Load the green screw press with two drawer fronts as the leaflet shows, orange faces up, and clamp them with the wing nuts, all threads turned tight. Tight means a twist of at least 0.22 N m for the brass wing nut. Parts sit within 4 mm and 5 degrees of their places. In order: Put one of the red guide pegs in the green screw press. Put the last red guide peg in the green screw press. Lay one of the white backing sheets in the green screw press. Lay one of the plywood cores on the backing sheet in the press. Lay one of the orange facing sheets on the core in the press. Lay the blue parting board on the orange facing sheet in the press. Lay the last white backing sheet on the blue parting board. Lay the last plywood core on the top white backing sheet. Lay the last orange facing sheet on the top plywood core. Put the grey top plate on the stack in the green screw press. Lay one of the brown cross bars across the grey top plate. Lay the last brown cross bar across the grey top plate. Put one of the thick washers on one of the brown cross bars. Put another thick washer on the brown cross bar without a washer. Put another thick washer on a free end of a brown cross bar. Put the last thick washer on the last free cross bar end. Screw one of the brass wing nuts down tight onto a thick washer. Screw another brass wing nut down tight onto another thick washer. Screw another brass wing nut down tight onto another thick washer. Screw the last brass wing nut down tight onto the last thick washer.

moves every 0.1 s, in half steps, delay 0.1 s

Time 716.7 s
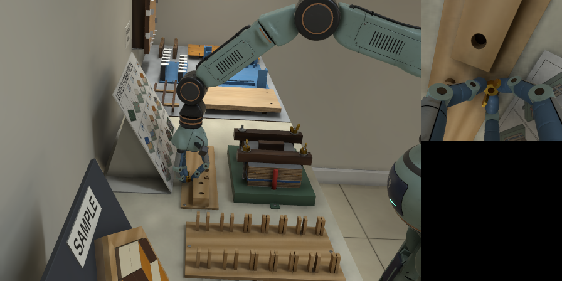C523 R493667569500600500401500510013t500484646i512507645m488507645e562552558

R503442504500502500500
R526424526500512500500
R554418550500524498500
R573418568500530498500
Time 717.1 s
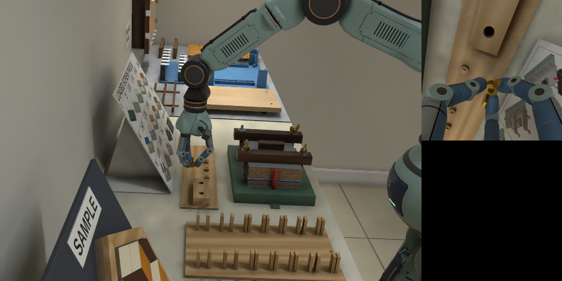C523 R501650577500600500403500522013t500484646i512507645m488507645e568538560

R580422575500532498500t500508496i494493497m506493496
R584424576500534498500
R588426574500534498500
R590428571502534498500
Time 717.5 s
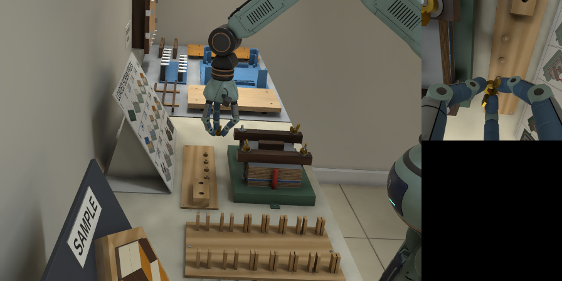C523 R517635591500600499410500543013t500484646i512507646m488507645e582520567

R585436564502532498500
R557472542500522498500
R527504520500514500500
R507514507
